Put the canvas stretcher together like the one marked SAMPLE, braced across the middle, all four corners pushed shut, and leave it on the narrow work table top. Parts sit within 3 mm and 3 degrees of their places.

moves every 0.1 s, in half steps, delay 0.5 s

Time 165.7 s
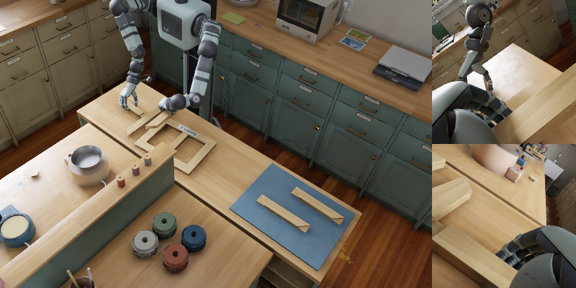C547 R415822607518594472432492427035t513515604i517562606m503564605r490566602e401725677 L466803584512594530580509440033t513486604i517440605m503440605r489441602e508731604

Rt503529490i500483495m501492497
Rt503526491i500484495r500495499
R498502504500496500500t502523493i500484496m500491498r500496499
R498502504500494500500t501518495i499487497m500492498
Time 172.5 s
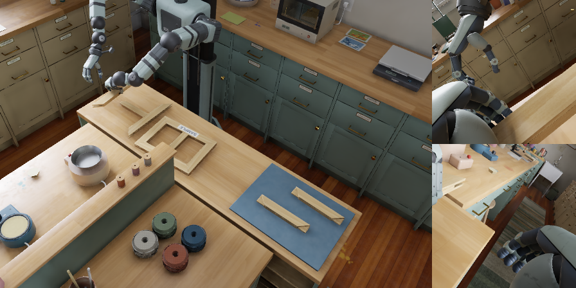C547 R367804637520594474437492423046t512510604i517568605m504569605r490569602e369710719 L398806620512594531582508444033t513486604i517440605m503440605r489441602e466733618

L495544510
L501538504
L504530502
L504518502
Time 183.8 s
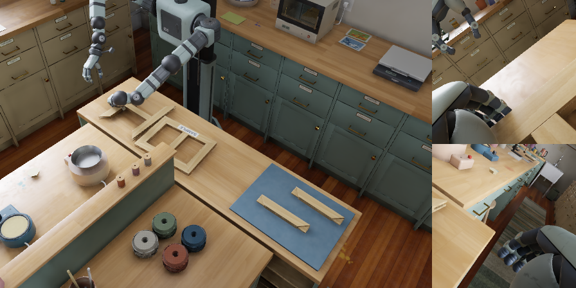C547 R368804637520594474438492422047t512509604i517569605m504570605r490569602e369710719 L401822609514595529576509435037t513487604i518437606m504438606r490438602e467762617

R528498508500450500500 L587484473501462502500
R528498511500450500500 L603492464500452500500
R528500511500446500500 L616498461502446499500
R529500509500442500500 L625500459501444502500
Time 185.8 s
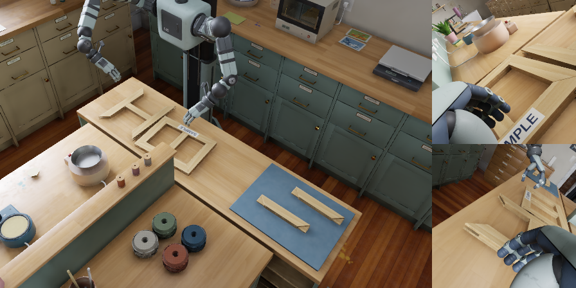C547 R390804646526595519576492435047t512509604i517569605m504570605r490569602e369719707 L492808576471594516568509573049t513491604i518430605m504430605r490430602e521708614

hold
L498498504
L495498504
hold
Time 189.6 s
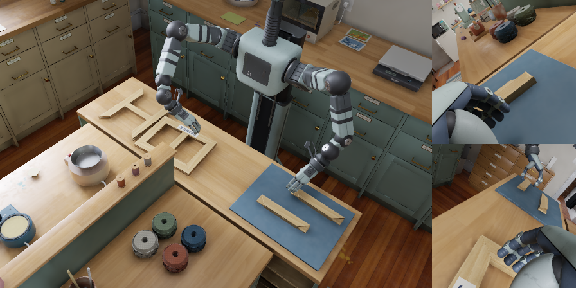C547 R496804557526595519576492435047t512509604i517569605m504570605r490569602e473720620 L602808486470594514563509577049t513491604i518430605m504430605r490430602e626708528

B500524500
B500518500
B500513500
B500507500
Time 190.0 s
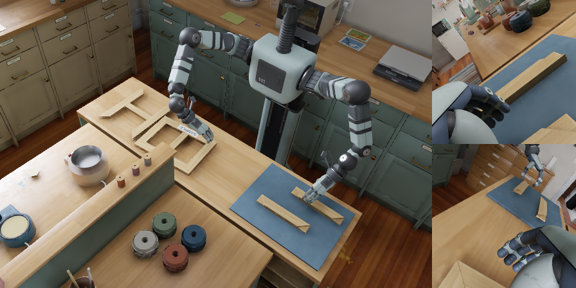C547 R510804545526595519576492435047t512509604i517569605m504570605r490569602e488720608 L616809474470594514563509577049t513491604i518430605m504430605r490430602e641708515

hold
hold
hold
hold
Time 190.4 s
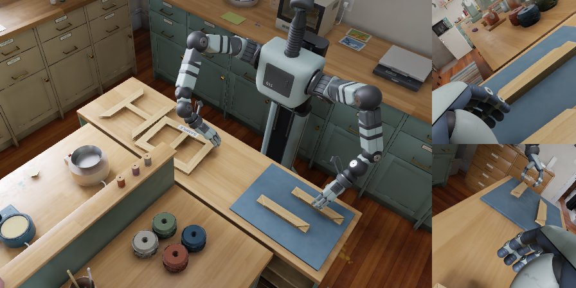C547 R517805539526595519576492435047t512509604i517569605m504570605r490569602e496720601 L623808468470594514563509577049t513491604i518430605m504430605r490430602e649708509

hold
L502506506
L505514512
L506528516500498500500
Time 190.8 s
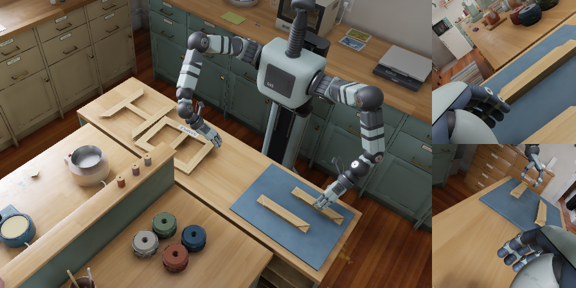C547 R517805539527594519576492435047t512509604i517569605m504570605r490569602e497720600 L623808467470594514563509577049t513491604i518430605m504430605r490430602e650708508

L506540516
L503544513
L502536506
L501524504
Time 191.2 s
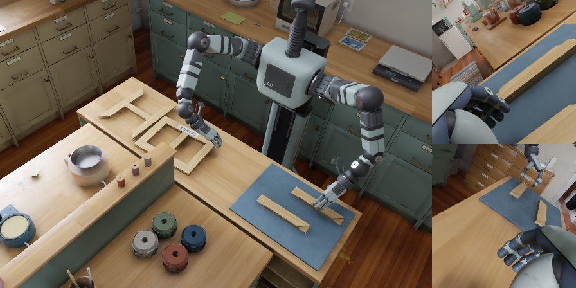C547 R518805539527594519576492435047t512509604i517569605m504570605r490569602e497720600 L624809468470594514563509577049t513491604i518430605m504430605r490430602e651708507

L500510503
L500502503
hold
L500502503t500499500
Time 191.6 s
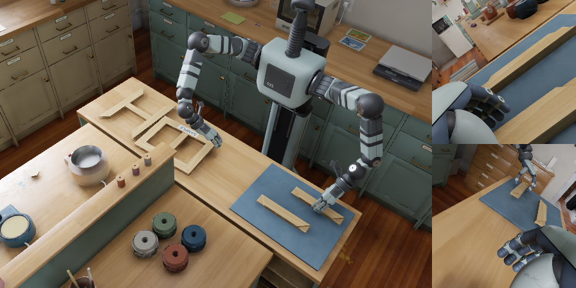C547 R518805539527594519576492435047t512509604i517569605m504570605r490569602e497720600 L625818470469594514562509578049t513491604i518430605m504430605r490430602e653714505

hold
Lt500497500i500502500m500501500r500502500
Lt500494500i500505500m500505500r500505500
Li500505500
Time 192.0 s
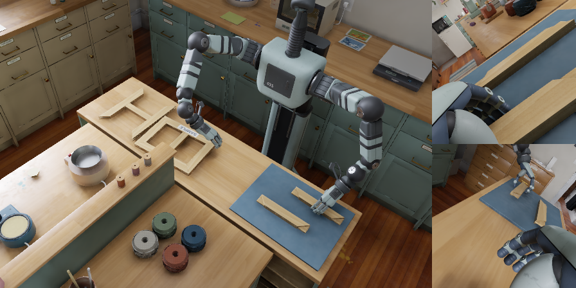C547 R518805539527595519576492435047t512509604i517569605m504570605r490569602e497720600 L625820470470594514562509578049t513492604i518430605m504430605r490430602e653716503

L500502503500500500500i500505500m500505500r500505500
Lt499495500i500505500m500504500r500504500
Lt499495500
hold
Lt500495500i500502500r500502500
Lt501483497i500509498m500504499r500505500
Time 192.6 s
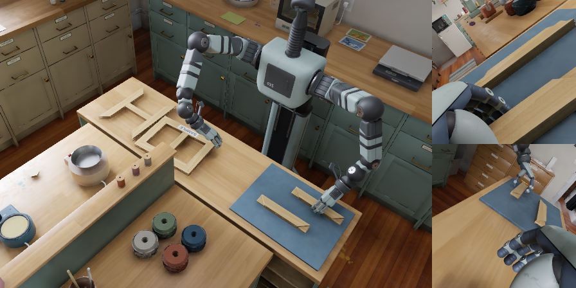C547 R518805539527594519576492435047t512509604i517569605m504570605r490569602e497720600 L625820470470594514562508578043t513490604i518434605m504434605r490434602e653716503

Lt502472492i500515496m500508498
L500500503t502472492i499515496r500505499
L500496503t501476493m500508498
L501488504t500480495i499512497m500507498
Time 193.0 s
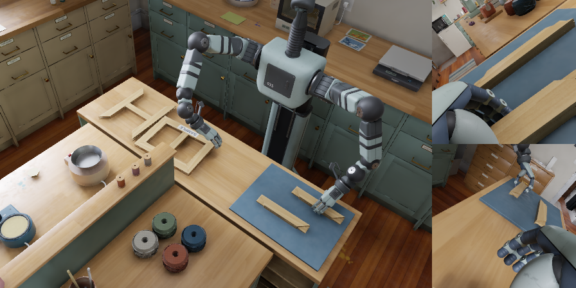C547 R518805539527594519576492435047t512509604i517569605m504570605r490569602e497720600 L625820470470594514563508578037t513487604i518438605m504437605r490437602e653716503

L500468506t499485497i500509498m500505499r500502500
L495450507500502500500t499492499i501505500m500502500r500501500
L479446513500510500500t498495499i501504500
L460454521499520498500i501503500m500502500
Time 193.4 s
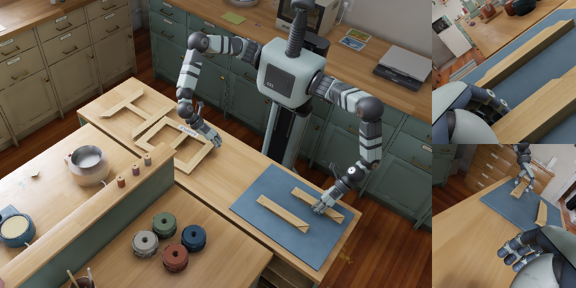C547 R518805539527594519576492435047t512509604i517569605m504570605r490569602e497720600 L625820470470594514563509578032t514484604i517439605m503439605r490439602e653716503

L438470532499534498500t499495500m500501500
L420486539500542500500r500501500
L411496544500546500500t500493499
L410498546500548500500t500493499
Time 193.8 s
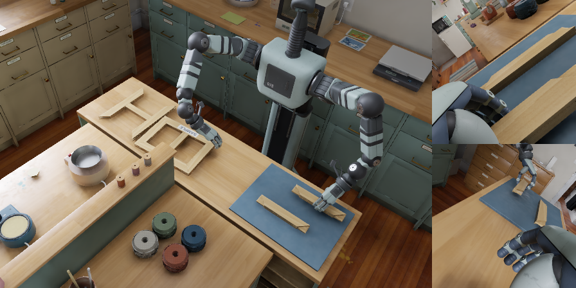C547 R518805538526594519576492435047t512509604i517569605m504570605r490569602e497720600 L625815470470594514563508577033t514485604i517439605m503439605r489439602e652712505

L408498547500548500500t500494499
L408498547500548500500t500495499
L408496547500548500500
L408496547500548500500t500494499i499503499
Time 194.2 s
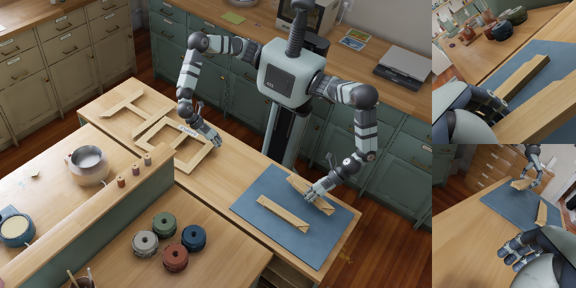C547 R518805539527594519576492435047t512509604i517569605m504570605r490569602e497720600 L613808476474594520578508562035t513486605i518439605m503439605r489439602e644707508

L408498547500548500500t500492499i499504499m500502499
L410498546500546500500t500491499
L408498547498548501500t501489498i500505499m500503499r500502499
L410496548498548501500t501488498i500506499
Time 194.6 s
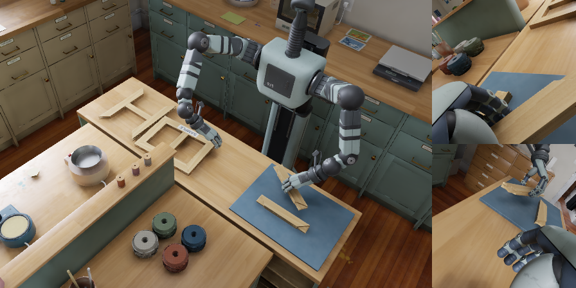C547 R518805539527594519576492435047t512509604i517569605m504570605r490569602e497719600 L594808486483594528595508531035t513486605i518439605m503438605r489439603e632708507

L410496548500546500500
L410496548500546500500m501503499
L414498544500544500500
L423498542498540501500
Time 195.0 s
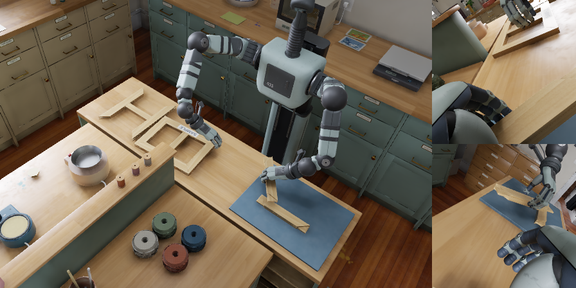C547 R518805539527594519576492435047t512509604i517569605m504570605r490569602e497719600 L575808495494594533600508496034t513486604i517439605m503439605r489439603e618711508

L444498533498530501500
L467498520500518500500
L487498509500508500500
hold
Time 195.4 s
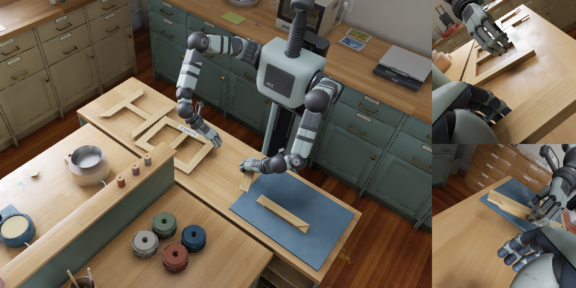C547 R518805539527594519576492435047t512509604i517569605m504570605r490569602e497719600 L555808505505594533592508462034t513485604i517439605m503439605r489439602e605717510

hold
hold
L501498502
hold
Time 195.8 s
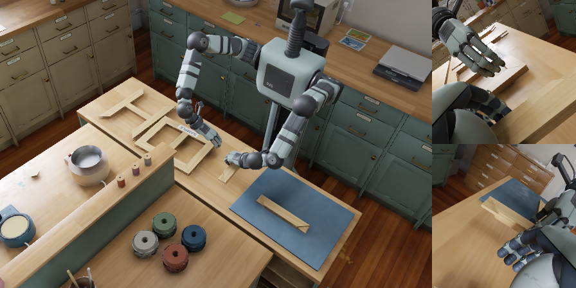C547 R517805539527594519576492435047t512509604i517569605m504570605r490569602e497719600 L543808511513594530581508441034t513485604i517439605m504439605r489439602e598725511

L503502503500502500500
L503508503
L501520502500504500500
L500532497500504500500
L500542497500504500500
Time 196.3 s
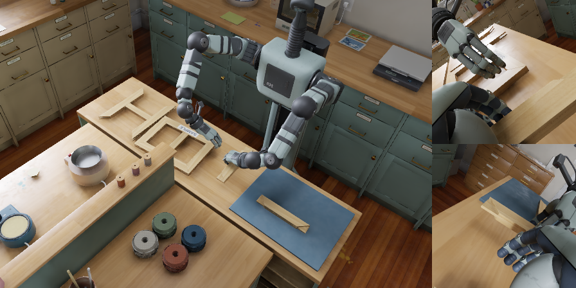C547 R517805539527594519576492435047t512509604i517569605m504570605r490569602e497719600 L542808511513595530580508441034t513485604i517439605m504439605r489439602e597726511

L502546499
L501544502500502500500
L501534502
L501522502t499490499r501501500
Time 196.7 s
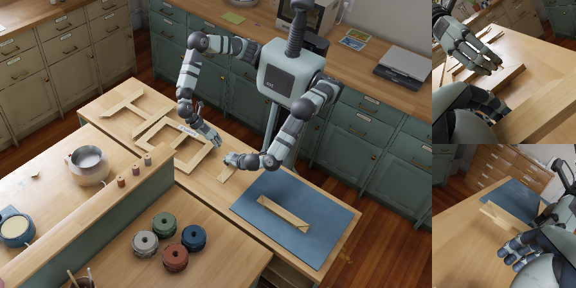C547 R517805539527594519576492435047t512509604i517569605m504570605r490569602e497719600 L542811511514594530579508439034t513485604i517439605m504439605r489439602e597728511

L504510502498500501500t499492499i500505500m500502500
L504504502
Lt499491499i500505499
L503504503
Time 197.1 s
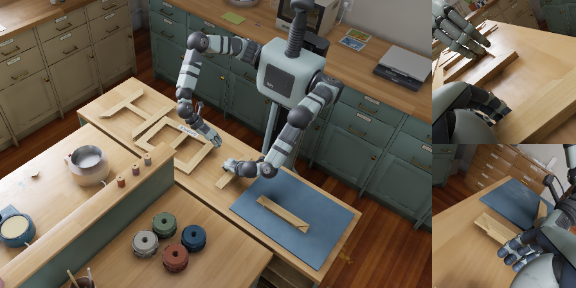C547 R517805539527594519576492435047t512509604i517569605m504570605r490569602e497719600 L542821511514594530578508437034t513485604i517439605m504439605r489439602e596737509

Lt499492499
Li500504499r499500500
Lt499496500i500502500m500501500r499500500
Lt500499500i500500501m500499500r501500500
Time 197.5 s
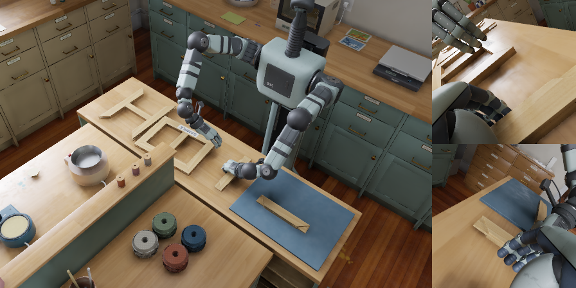C547 R518805539527595519576492435047t512509604i517569605m504570605r490569602e497719600 L542823511514595529577508437034t514485604i517439606m504439605r490439602e595739509

L504502502t500501500i500499500r500499500
L504500502m500499500
L505496503t500502500i500499500m500499500r500498500
L504490505i500499500m500498500
L503476503t500505500i500495500m500495500r500494500
L503456503t499505500i500494500m500494500r500493500
R506500498 L507444496500494500500t499504500
R514500488 L517442486500486500500t499501500
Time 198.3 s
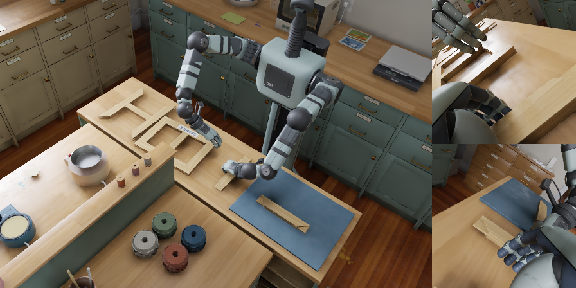C547 R517805539527594519576492435047t512509604i517569605m504570605r490569602e497719600 L542823511514595529577508437037t514487604i518437605m504437605r490438602e595739509

R531504468 L531454468501474502500
R553508444 L545472451501460502500
R570510425 L557486438500448500500
R579512411 L562492434500444500500
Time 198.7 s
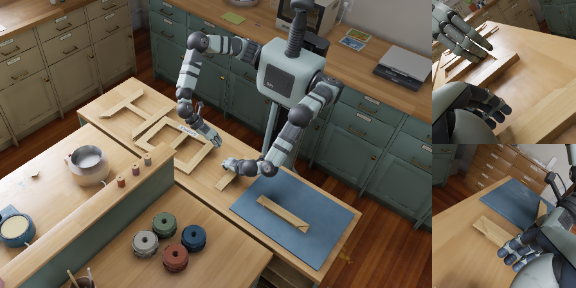C547 R517805539527594519576492435047t512509604i517569605m504570605r490569602e497719600 L542816511514595530578508438046t514491605i518432606m504432605r490432602e596735509

R579512414 L561494432500442500500
R567510427 L559496434500442500500
R546506450 L559494436500444500500
R526502475 L557492438500444500500
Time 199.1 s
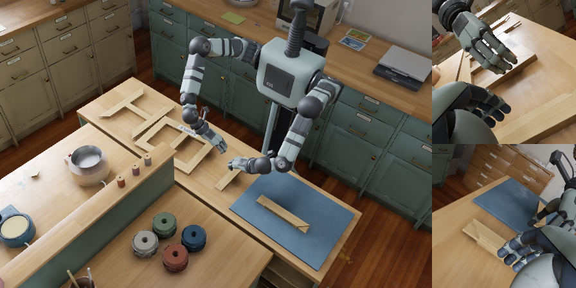C547 R525806530527594519576492435047t512509604i517569605m504570605r490569602e500722594 L548808503506594532590508457048t513491605i518431606m504431605r490430602e602724509

R511498491 L556492436498444501500
L556494436498444501500
L557494438500442500500e531488500
R498500504 L557494438500442500500e525488502
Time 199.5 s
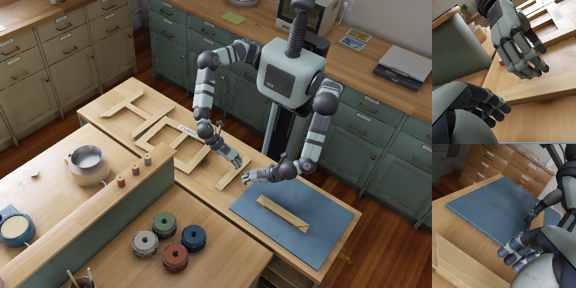C547 R540809512526594520576492435047t512509604i517569605m504570605r490569602e508729581 L561807488493594532600508499048t513491605i518431606m504431605r490430602e614716507

L554492438500444500500
L553492442500448500500
L543494452500456500500
L531496468500468500500
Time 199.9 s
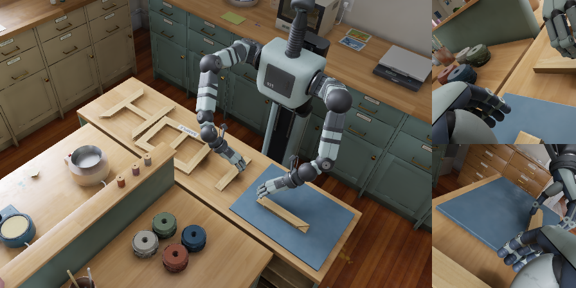C547 R543809510527594519576492435047t512509604i517569605m504570605r490569602e511732578 L573806473480594526591508540048t513491605i518431606m504431605r490430602e624711506

L515496484499482498500
L506496495
hold
hold
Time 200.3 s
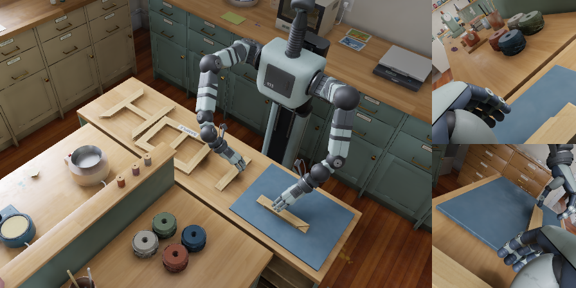C547 R543809510527595519576492435047t512509604i517569605m504570605r490569602e511732578 L584805460471594517569508572048t513491605i518431606m504431605r490430602e630708507

hold
R497506503
R494518502
R490534501
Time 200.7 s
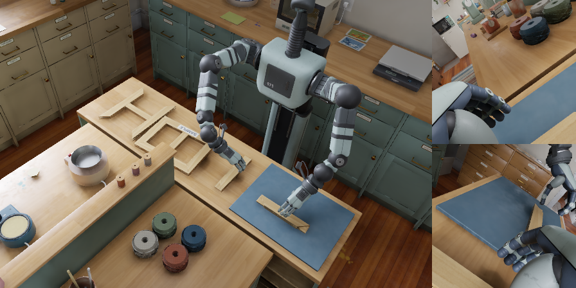C547 R543809510527595519576492435047t512509604i517569605m504570605r490569602e511732578 L587805456470595513560508580048t513491605i518431606m504431605r490430602e631707508

R489544502
R491544502
R497536503
R500524503
R500512503
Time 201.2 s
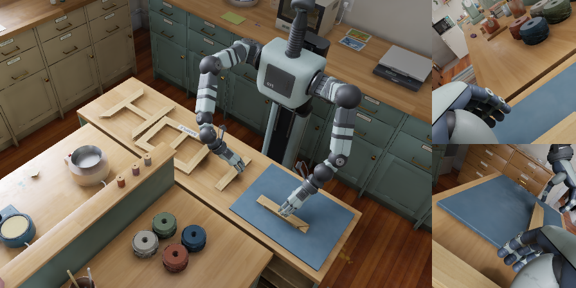C547 R542812510527595519576492435047t512509604i517569605m504570605r490569602e511733578 L587805456470595513560508580048t513491605i518431606m504431605r490430602e631707508

R501504504 L500498503
hold
hold
R500498503
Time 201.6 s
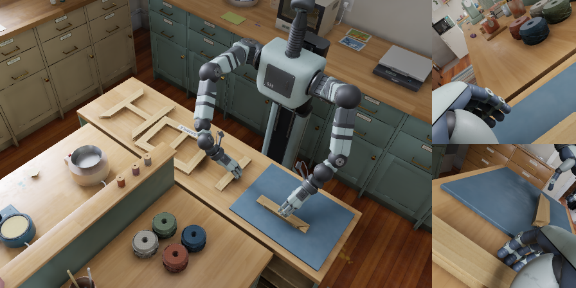C547 R540820510527594519576492435047t512509604i517569605m504570605r490569602e511740576 L587805456470595513560508579048t513491605i518431606m504431605r490430602e631707508

Rt500502500i500498500m500498500r500498500
Rt500505500i500495500m500495500r500495500
hold
Rt500505500i500495500m500495500r500495500
Rt500501500i500499500m500498500r500496500
Rt501508499i500495500m500498500
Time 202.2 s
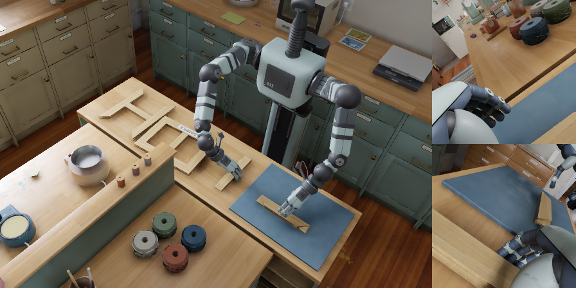C547 R540822510526595519576492435047t512509604i517569605m504570605r490569602e511742576 L587805456470595513560508579048t513491605i518431606m504431605r490430602e631707507

Rt502521495i500489498m500495499r500495500
Rt503532490i500482496m500491498
Rt502527492i500485496m500492498
R500492503t501523494m500492498
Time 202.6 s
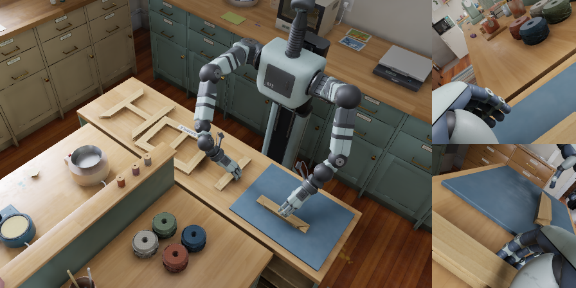C547 R540822510526595519576492435037t512514605i517564605m504564605r490564602e511742576 L587805456470595513560508579048t513491605i518431606m504431605r490430602e631707507

R500484503t501518496i499488498m500494499
R500464503t500513497i499492498m500496499r500497499
R498448504t500510498i500494499m500497499
R491440505500508500500t499507499i500495500m500498500r500498500
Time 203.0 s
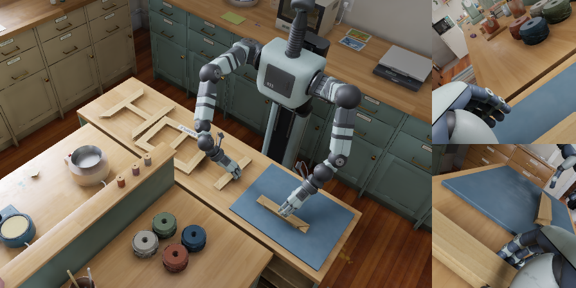C547 R540822510526595519576492435033t513517604i518562605m504563605r489563602e511742576 L587805456470595513560508579048t513491605i518431606m504431605r490430602e631707507

R481446506500516500500t499506499i500497500m500499500r500499500
R466462506500530500500t499505499
R454478505500540500500t499505499i500498499
R444490506500546500500t499504500m500499500
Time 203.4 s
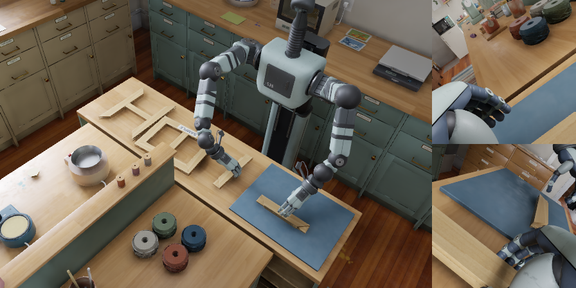C547 R540817509526595519576492435033t513516604i517562605m503562605r489562602e511739577 L587805456470595513560508579048t513491605i518431606m504431605r490430602e631707507

R444494506500548500500t500506499
R444496506500550500500t500510498i500495499m500498499e472488538
R444492506500550500500t500513498i500494499m500497499
R446494507500550500500r500498499
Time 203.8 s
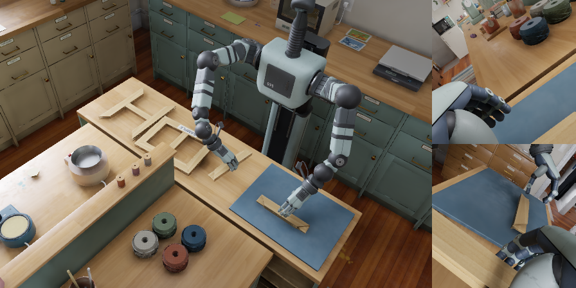C547 R535807510529595515564492424035t512515604i517562606m503562605r489562602e508730581 L587805456470595513560508579048t513491605i518431606m504431605r490430602e631707507

R446494507500548500500t500513498i500493499
R446496507500548500500t500512498
R446494504498550501500t500511498i500494499
R446494504500550500500t500510498r501499500
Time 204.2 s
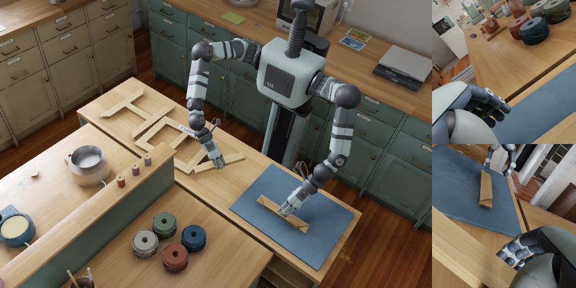C547 R523806510533594504534492406034t512515604i517562605m503562605r489562602e502725590 L587805456470595513560508579048t513491605i518431606m504431605r490430602e631707507

R446494504500548500500t500509498i500495499
R446494504501548502500t500509499
R447494506501548502500
R451494505500546500500t500510498
